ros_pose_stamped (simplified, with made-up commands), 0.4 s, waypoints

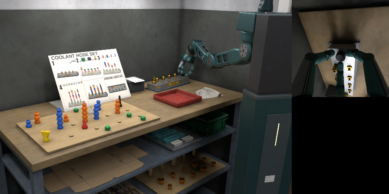R 765 95 63, 15 20 -97, -99 5 -14, 35, tips 0 -26 153, 22 13 152, -22 13 152. Base. Camera -1182 781 548, 93 -20 -31, -21 -98 2
pose: {position: {x: 0.7649, y: 0.0950, z: 0.0628}, orientation: {x: -0.689, y: 0.714, z: 0.020, w: 0.125}}
gripper: {position: 0.0347}
thumb: {thumb_x: 0.0000, thumb_y: -0.0262, thumb_z: 0.1526}
index: {index_x: 0.0217, index_y: 0.0125, index_z: 0.1522}
middle: {middle_x: -0.0223, middle_y: 0.0129, middle_z: 0.1522}
base: {forward: 0.0000, left: 0.0000, turn_left: 0.000}

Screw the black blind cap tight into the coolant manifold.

pose: {position: {x: 0.7651, y: 0.0957, z: 0.0625}, orientation: {x: -0.679, y: 0.724, z: 0.019, w: 0.120}}
gripper: {position: 0.0230}
thumb: {thumb_x: 0.0000, thumb_y: -0.0180, thumb_z: 0.1527}
index: {index_x: 0.0163, index_y: 0.0097, index_z: 0.1523}
middle: {middle_x: -0.0170, middle_y: 0.0101, middle_z: 0.1523}
base: {forward: 0.0001, left: 0.0000, turn_left: 0.000}
